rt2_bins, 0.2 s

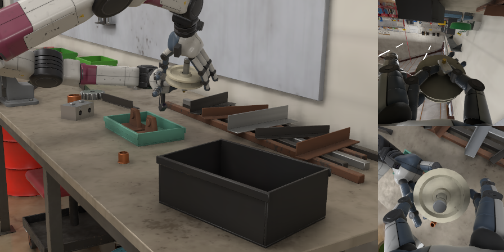R 719 -39 223, 26 44 -86, 61 -77 -21, 107, tips 0 -63 145, 23 83 143, 0 62 146, -23 77 145. L 718 -25 194, 0 -100 6, 100 -1 0, 11, tips 0 19 144, 23 -89 140, 0 -10 145, -23 -82 144. Camera -52 -1378 470, 49 84 -25, 86 -50 1

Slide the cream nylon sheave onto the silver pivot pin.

0 128 128 128 128 128 128 26 128 125 129 128 128 128 128 131 129 128 128 128 128 128 128 128 128 128 254 128 127 127 128 128 128 128 127 129 128 128 128
